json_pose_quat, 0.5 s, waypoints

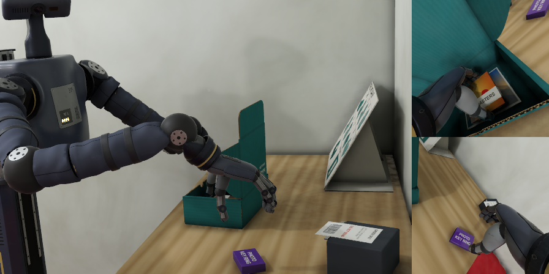R 693 -306 121, 11 6 -99, 89 45 13, 76, tips 15 1 124, 21 92 125, 4 92 125, -12 92 121, -28 94 107. L 572 -3 29, 2 0 -100, -99 11 -2, 90, tips 15 9 123, 21 -96 126, 4 -96 126, -13 -95 121, -28 -92 108. Base. Camera 943 -1356 510, -29 93 -21, 96 28 -6
{"right": {"position": [0.693, -0.306, 0.121], "rotation": [0.033, 0.523, 0.850, 0.053], "gripper": 0.076, "thumb": [0.015, 0.001, 0.124], "index": [0.021, 0.092, 0.125], "middle": [0.004, 0.092, 0.125], "ring": [-0.012, 0.092, 0.121], "little": [-0.028, 0.094, 0.107]}, "left": {"position": [0.572, -0.003, 0.029], "rotation": [0.006, -0.666, 0.745, -0.005], "gripper": 0.090, "thumb": [0.015, 0.009, 0.123], "index": [0.021, -0.096, 0.126], "middle": [0.004, -0.096, 0.126], "ring": [-0.013, -0.095, 0.121], "little": [-0.028, -0.092, 0.108]}, "base": [0.000, 0.000, 0.000]}

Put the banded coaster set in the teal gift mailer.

{"right": {"ring": [-0.012, 0.093, 0.121]}, "left": {"position": [0.572, -0.003, 0.025], "rotation": [0.006, -0.666, 0.746, -0.006], "gripper": 0.096, "thumb": [0.015, 0.015, 0.122], "index": [0.021, -0.100, 0.126], "middle": [0.004, -0.101, 0.126], "ring": [-0.013, -0.101, 0.121], "little": [-0.028, -0.097, 0.106]}}
